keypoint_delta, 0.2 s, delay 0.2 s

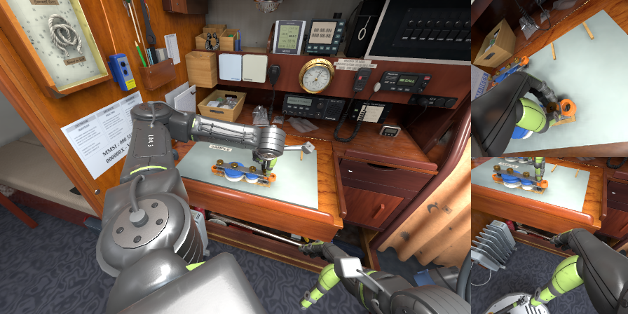R 154 463 166, -51 86 5, 29 12 95, 96, tips 15 -12 123, 21 106 124, 4 106 125, -13 107 122, -28 104 102. L 111 457 494, 0 100 1, -7 1 -100, 14, tips 19 -33 124, 25 -61 125, 5 -62 125, -10 -43 56, -22 -42 51. Base. Head 59 38. Camera 527, 0 62 78, 100 0 0

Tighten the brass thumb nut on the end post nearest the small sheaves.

R500500500 L499496501500500495501500503t500502500i500498500m500498500r500500500l500500500 B500500500
